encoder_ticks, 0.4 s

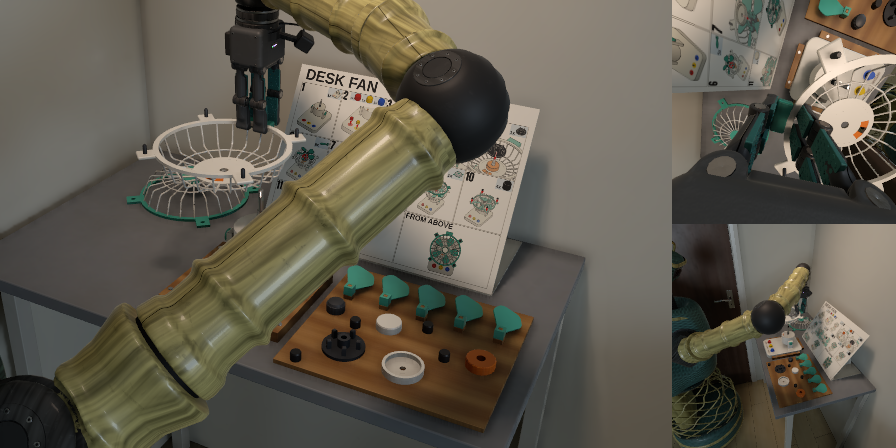R joints 131 39 67 93 -59 -93 -33, 741 -182 1058, 0 1 -100, -99 14 0, 28. Torso joints 430. Camera -397 -620 1543, 84 22 -49, 28 -96 4
3534,2493,2815,3112,1373,992,1676,28,430

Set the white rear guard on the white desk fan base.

3537,2542,2799,3111,1348,974,1639,17,430
